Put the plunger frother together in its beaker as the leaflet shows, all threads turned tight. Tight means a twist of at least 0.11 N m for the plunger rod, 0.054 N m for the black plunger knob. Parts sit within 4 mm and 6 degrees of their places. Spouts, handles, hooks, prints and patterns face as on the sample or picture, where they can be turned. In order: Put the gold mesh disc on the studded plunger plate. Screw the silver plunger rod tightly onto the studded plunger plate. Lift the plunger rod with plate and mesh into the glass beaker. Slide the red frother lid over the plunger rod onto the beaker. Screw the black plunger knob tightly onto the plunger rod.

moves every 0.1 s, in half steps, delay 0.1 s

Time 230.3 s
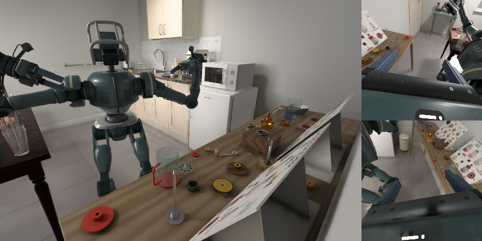C521 R386528426584546529550457424110e295554442 L497524506446529421420512559110e520582561

hold
R500496500 L500496500
R500484500e500484500 L500484500e500484500
R500470500e499468502 L500470500e498470499
R500456500e500456500 L500456500e500458500
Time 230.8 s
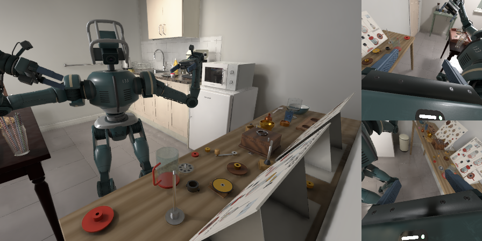C521 R386525426584546529550457424110e296553442 L498521506446529421420512559110e520580561

R500448500e504454495 L500450500e503448503
R500450500e504456495 L500450500e503450503
R500456500e501458498 L500454500e502454501
R500458500e500458500 L500458500e500458500
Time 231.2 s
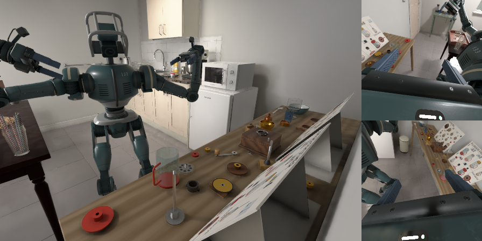C521 R386515426584546529550457424110e296543441 L498511506446529421420512559110e520570562

R500458500e500458500 L500458500e500460500
R500460500e500460500 L500460500e500460500
R500464500e499462502 L500462500e498462499
R500462500e497460501 L500462500e499462497
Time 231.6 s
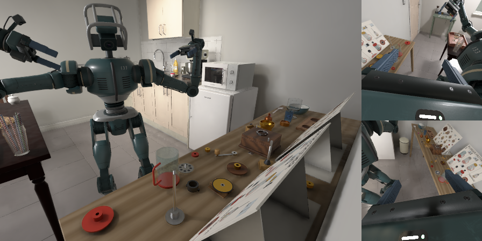C521 R386506426584546529550457424110e296534441 L498502506446529421420512559110e520561562

R500466500e496460505 L500466500e497468497
R500478500e493470506 L500478500e495480496
hold
hold
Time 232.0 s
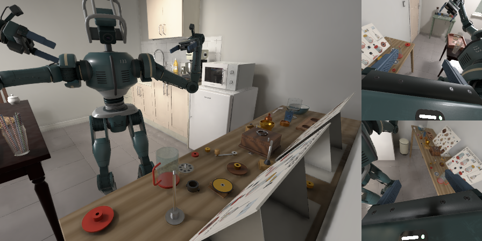C521 R386500426584546529550457424110e295526442 L498496506446529421420512559110e520554561

hold
hold
hold
L500500500 B502500500
B508502501
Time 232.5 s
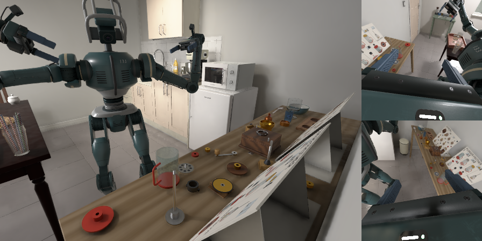C521 R386500426584546529550457424110e295526442 L498496506446529421420512559110e520554561

B517506503
B528510505
B538512507
B546514508
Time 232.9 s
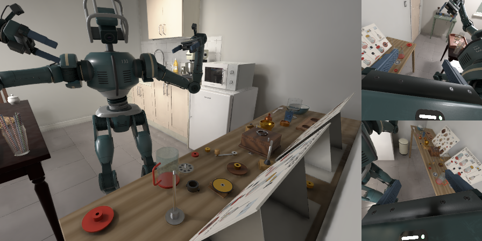C521 R392500421584546530550457425110e301526436 L502496502447529421420513558110e524554557

B553517509
B558519509
B561520510
B563520511
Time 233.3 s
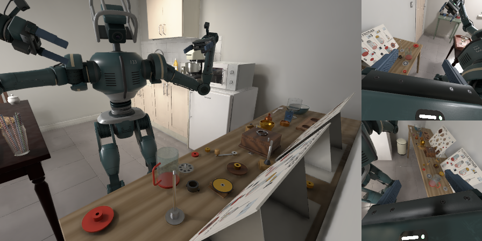C521 R411500403583546532552457426110e320526416 L519496488449529419418512556110e540554543

B563520511
B560519510
B557518509
B552517509
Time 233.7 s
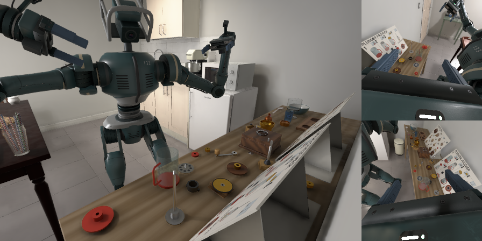C521 R435500382582546535555458428110e343526393 L541496470451529418417512554110e559554527

B545515508
B537512506
B528509504
B517505503
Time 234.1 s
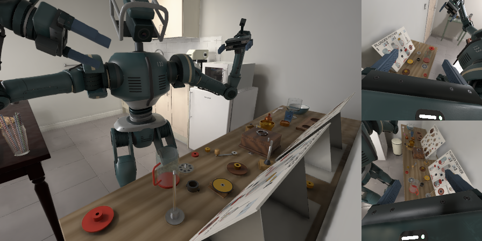C521 R453500368581546537556458429110e361526376 L557496458453529417415512552110e574554515

B507502502
hold
hold
hold
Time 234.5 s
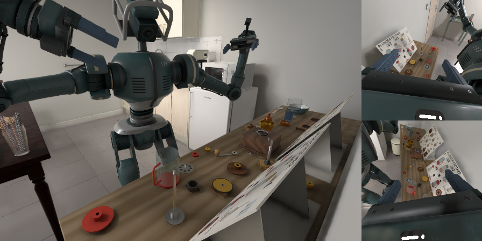C521 R457500365581546537557457430110e365526372 L560496456454529416415512551110e577554512

hold
hold
hold
L498506492502498501476
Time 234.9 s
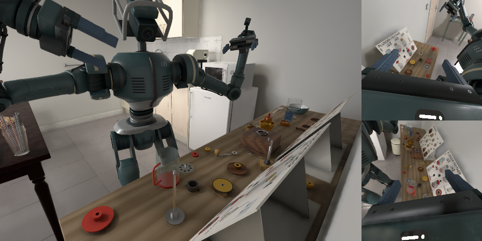C521 R457500365581546537557457430110e365526372 L560496456454529416415512551110e577554512

L495514481504496500500
L491526463507494499500
L488538447510490499500
L483550433513486501500
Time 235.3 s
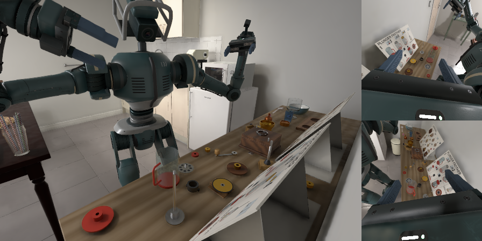C521 R457500365581546537557457430110e365526372 L559500450457532416413510549087e576555512

L480558422516484500500
L480562418516482500500
L481564416516482500500
L480562418519482499500
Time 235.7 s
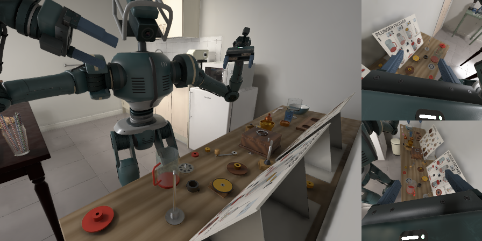C521 R457500365581546537557457430110e365526372 L554513433467542415408505539086e575557514

L478562417519482499500
L480560422516482500500e522448498
L484562427513484501500e519468470
L483566428516484500500e519492442
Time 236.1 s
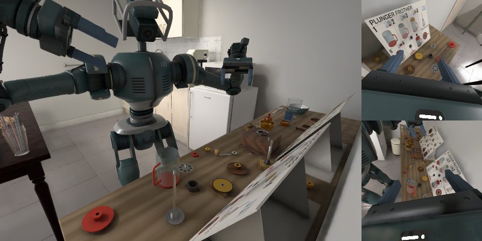C521 R457500365581546537557457430110e365526372 L549526415477553418404501527086e579547515

L482572430516482500500e509516418
L477576430516482500500
L477580430516482500500
L480580434517482498500
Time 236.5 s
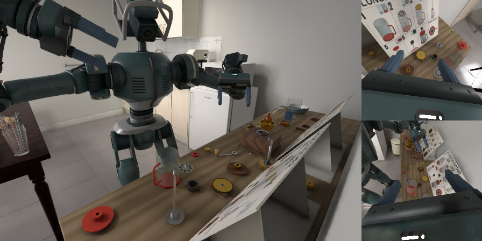C521 R457500365581546537557457430110e365526372 L544542400487563423401498515086e581550500

L479582435519482499500
L477580434518482501500
L477580434518482501500
L478580437517482498500
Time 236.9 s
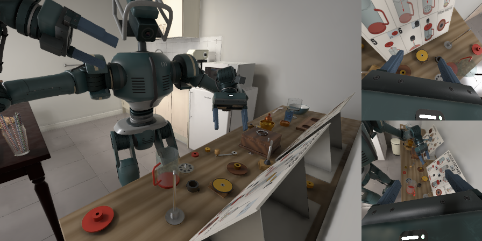C521 R457500365581546537557457430110e365526372 L539560385497573431400497502086e576558481

L479582440517482498500
L482586451516482500500
L487588463516482500500
L492584477516484500500
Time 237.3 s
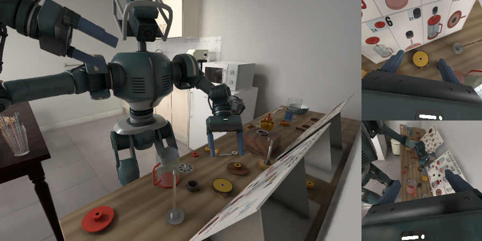C521 R457500365581546537557457430110e365526372 L535578373506581441401498488086e568564466

L497574489513488501500
L499554497509492500500
L502534501504494500500
L499518502
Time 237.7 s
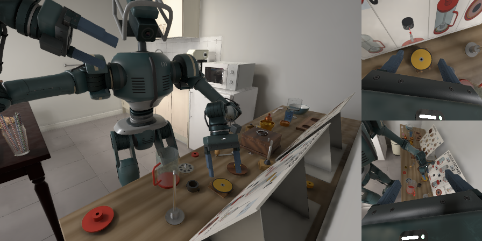C521 R457500365581546537557457430110e365526372 L535592371510586449402500480086e563568462

hold
hold
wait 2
L501502498
L499504497
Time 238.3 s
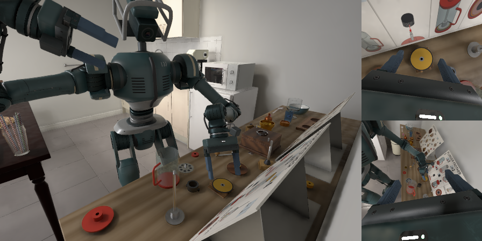C521 R457500365581546537557457430110e365526372 L534594371511586450402500479086e562569463

L497510498
L495518497
L496524495
L497526496
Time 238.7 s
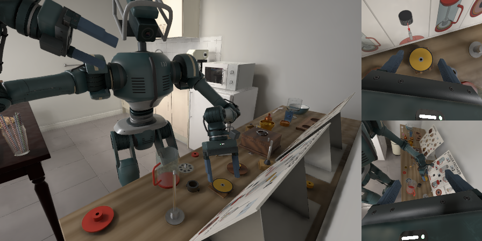C521 R457500365581546537557457430110e365526372 L534596370510586450402500479086e562570463

L498526499
L499522502
L500516500
L500510500
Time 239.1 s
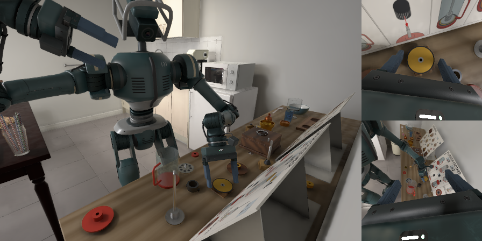C521 R457500365581546537557457430110e365526372 L533602370510586450402500479086e560572464

L500504500
hold
L500500500500500500480
L500500500
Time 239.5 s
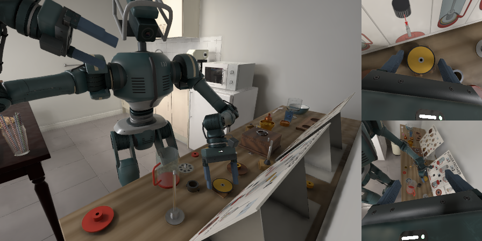C521 R457500365581546537557457430110e365526372 L533602370510586450402500479086e560572464

hold
hold
hold
hold
R505506498498498503460 L499490502500502500500
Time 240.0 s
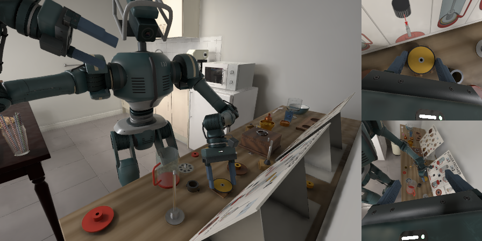C521 R457500365581546537557457430110e365526372 L533602370510586450402500479069e560572464

R512514495494496506460 L497478505500506500500
R519526490491494508460 L492468514500512500500
R527536488488492514460 L486462529500516500500
R537548484484488521460 L478458547500520500500
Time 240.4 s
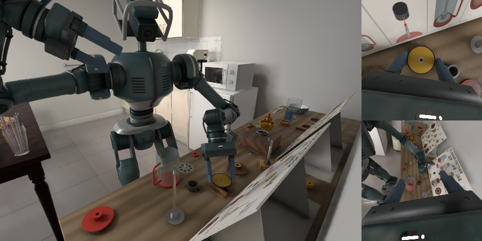C521 R460504363577552538561457434083e368526370 L532597372507586449401500486069e562571465

R543554481480486523460 L471462564500524500500
R547560478477484524460 L463476578502526501500
R545560477477484524468 L458492587502526501500
R543560476477484524500 L460506588502526501500
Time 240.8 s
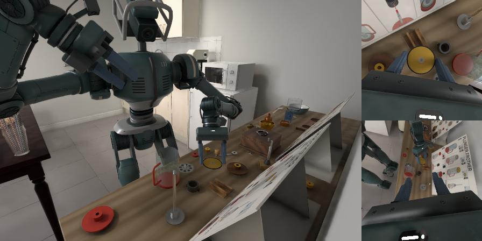C521 R470516359562570536576460448047e381526364 L525591387498586448400500503069e567569472

R542562478476484526500 L460514583500526500500
R541564480478486527500 L467518566500522500500
R540564479477486524500 L476520551502518501500
R539564476477484524500 L487520532502512501500
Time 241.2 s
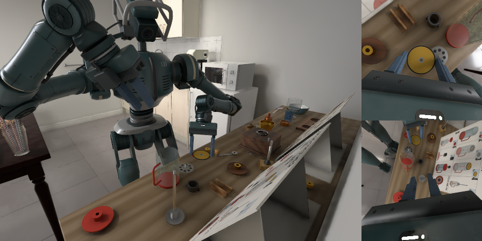C521 R479530354542586529588469464028e394524360 L518593404489586449402500521069e570568485

R538564478477484524500 L494516515500508500500
R540564479477484524500e553488495 L497508505
R537564479477486524500e548476500
R532564479477486524500e550484501
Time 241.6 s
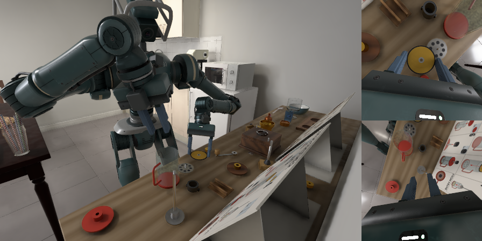C521 R487544349523596518596481481028e407523358 L516596407487586450403500526069e571568490

R527562481477486524500e549496502
R520556484481486521500
R513548489486488517500
R506534494490492510500
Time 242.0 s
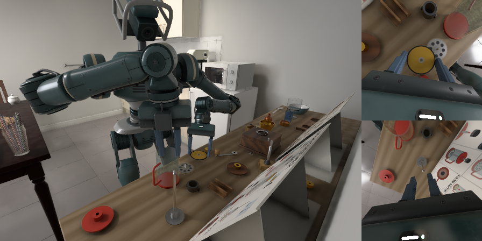C521 R493557345504600505600496493028e418521359 L516596407487586450403500526069e571567490

R502520497493496505500
R500510500496498503500
hold
hold
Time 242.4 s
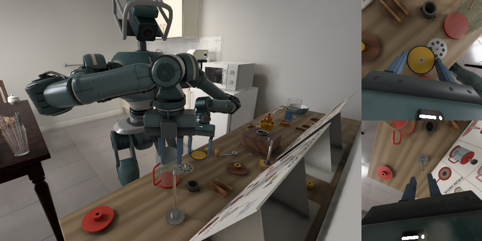C521 R493561345500600500600500496028e421522359 L516596407487586450403500526069e571567490

hold
L495502497
L486504492
L474504485
L465506480
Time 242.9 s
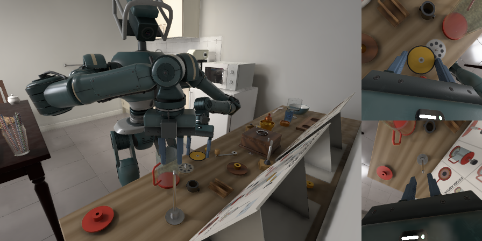C521 R493561345500600500600500496028e421522359 L514597406487586450403500526069e570568489

L457510478
L455512477
L463512479
L474510485
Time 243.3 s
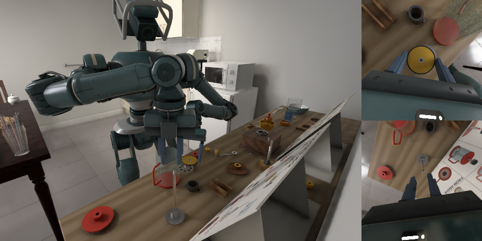C521 R493561345500600500600500496028e420522359 L506598402487586450403500526069e564574480

L486508492
L493506496
hold
L499502502
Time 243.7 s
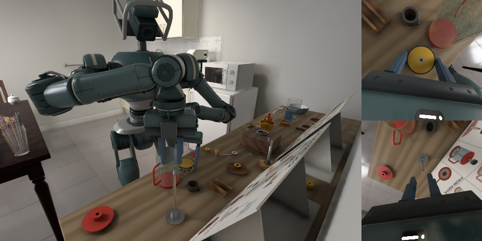C521 R493561345500600500600500496028e421522359 L502600399487586450403500526069e562576477

hold
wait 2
L500502500
L500504500
L500506500
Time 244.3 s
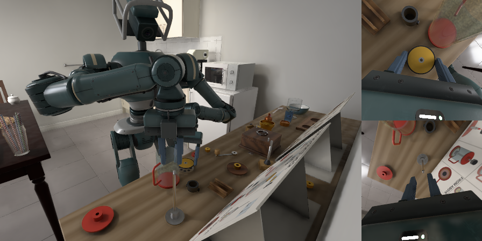C521 R493561345500600500600500496028e420522359 L502601399487586450403500526069e561576477

L500510500
L500512500
L500514500
L502514501
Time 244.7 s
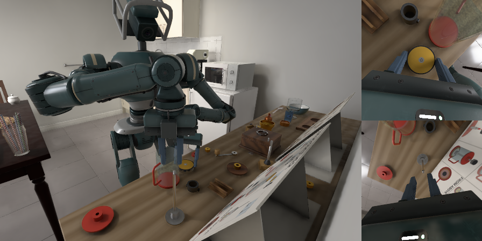C521 R493561345500600500600500496028e420522359 L502603400487586450403500526069e561577478

L500512500
L500508500
hold
L500502500500500500511
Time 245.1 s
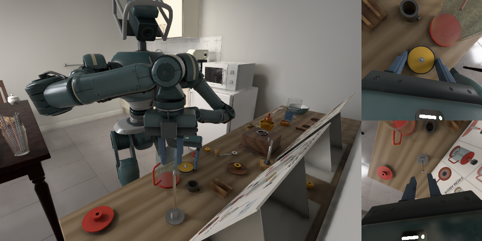C521 R493561345500600500600500496028e420522359 L502605399487586450403500526069e561577479

hold
hold
hold
hold
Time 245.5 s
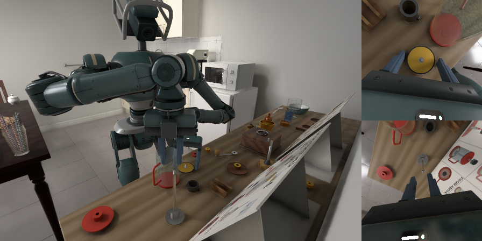C521 R493561345500600500600500496028e420522359 L502605399487586450403500526080e561577479

hold
R503504499
R503512499
R503524499
R503532502
R503542502
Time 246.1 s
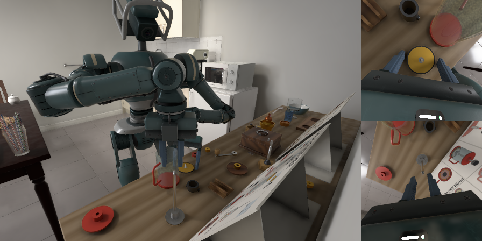C521 R494564345500600500600500496028e421523359 L502605399487586450403500526080e561577479

R503548499
R503552499
R500550500
R500542500
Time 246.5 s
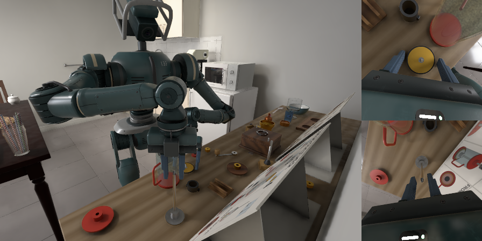C521 R494574345500600500600500496028e421528359 L502605399487586450403500526080e561577479

R500532500
R500520500
R500510500
R500504500
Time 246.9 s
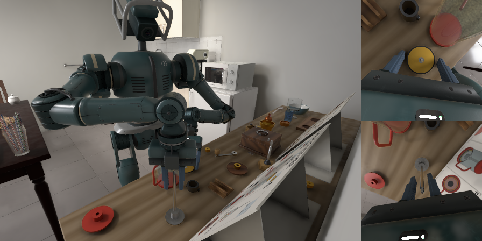C521 R494581345500600500600500496028e420531360 L502605399487586450403500526080e561577479

hold
R500500500500500500472
hold
hold
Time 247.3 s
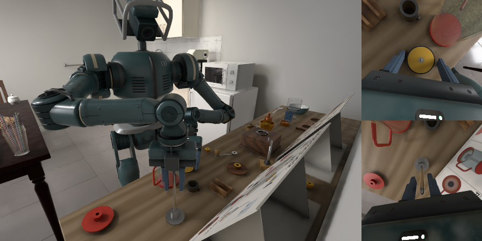C521 R494582345500600500600500496026e420532360 L502605399487586450403500526080e561577479

hold
hold
hold
hold
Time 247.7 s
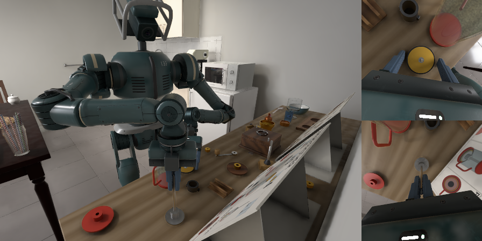C521 R494582345500600500600500496007e420532360 L502605399487586450403500526080e561577479

hold
R501490503500498500500 L502490501500498500500
R500476504500494500500 L505476503501498498500
R501454507500486500500 L512460502502496497500
R501434510500482500500 L526448503503492495500
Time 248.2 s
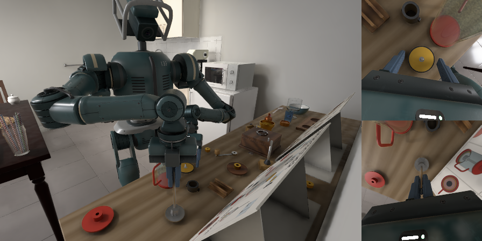C521 R494578346500600500600500500007e420531360 L503602400488586450403501525080e561577478

R505414516500476500500 L544438507502490492500
R504402518500470500500 L561430509503490490500
R503396520500470500500e505428503 L574430512504488489500
R503398523500470500500e505412507 L583434512504488489500
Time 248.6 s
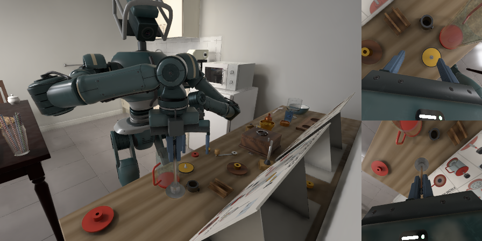C521 R495559349500600500598500519007e421522359 L514588402497587452402506517080e566571475

R505404528500470500500e507414513 L588436515504488489500
R506418538500470500500e507428516 L588438515504488489500e543440522
R508440555500468500500e506440515 L591442514503488490500e545430530
R510464572500470500500e508456514 L592446515503488490500e537438537
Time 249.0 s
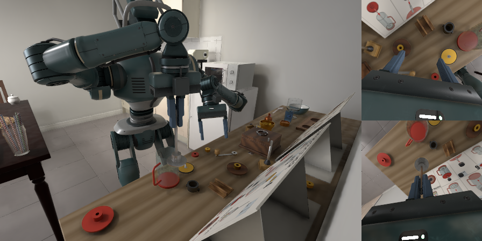C521 R496541355500600500592500538007e423504362 L531576404508589454401513510080e574560478

R514484588500470500500 L596450517504488489500
R517500597500470500500 L596454517504488489500
R516512601502470501500 L599458517503488490500
R515516600502470501500 L596462517503488490500
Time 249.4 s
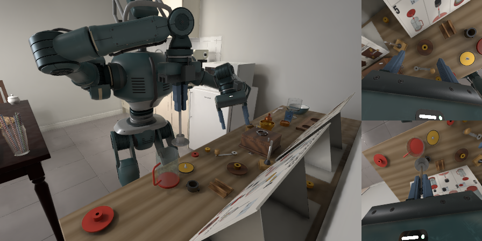C521 R499537376500600500579500561007e425498364 L554564408520589458402522500080e581549487

R515522596500470500500 L585466516503488490500
R514532586500470500500 L569470511502490492500
R510550568503470499500 L551480508501494494500
R506566547502470501500 L529490505500496496500
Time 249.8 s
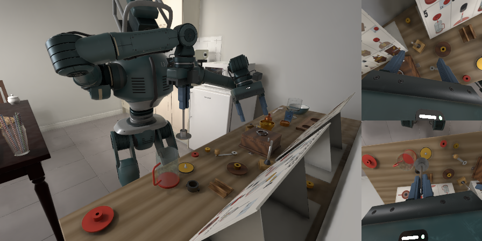C521 R502543396500600500563500578007e433500366 L572557411528588462404528493080e583542494

R504582525500470500500e512534495 L512494502
R503592511500472500500 L504498500501500498500
R501588503500474500500
R500576500501478498500
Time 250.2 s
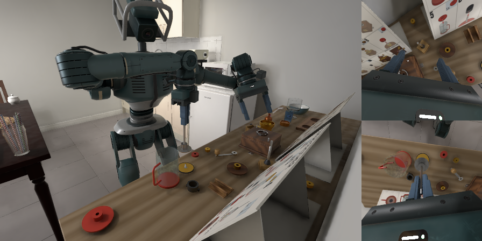C521 R503562401499600500545500589007e437508365 L574556412530588462405530492080e584541495

R500552500501486498500
R500530500500492500500
R501514498
hold
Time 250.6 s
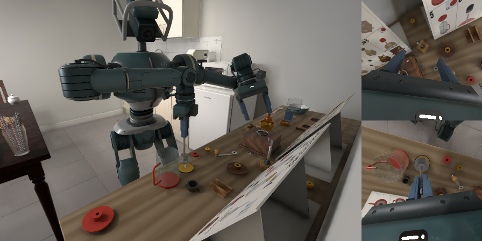C521 R503572401500600501536500593007e437515364 L574556412530588463405530492080e584541495

R498500499500500500500
hold
R500500500
R502504501
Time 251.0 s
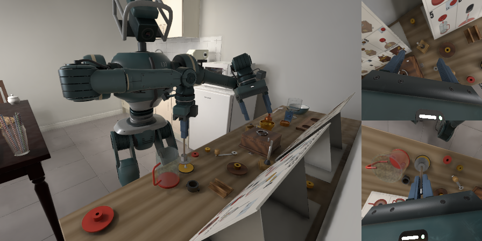C521 R503572401500600500535500594007e437515364 L574556412530588463405530492080e584541495

R503508502
R506514501
R506518501
R503516502
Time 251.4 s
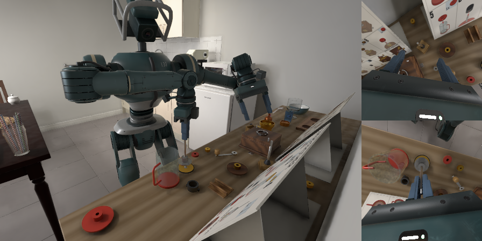C521 R504575401500600501535500593007e438516364 L574556412530588463405530492080e584541495

R502512501
R500512500
R500514500
R500514500
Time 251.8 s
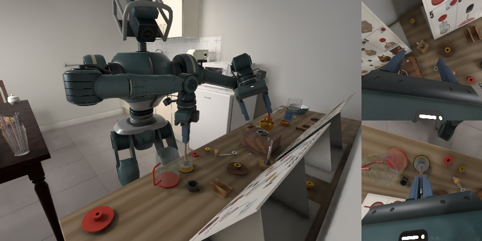C521 R504578401500600500535500593007e438518364 L574556412530588463405530492080e584541495

R500514500
R500510500
R500508500
hold
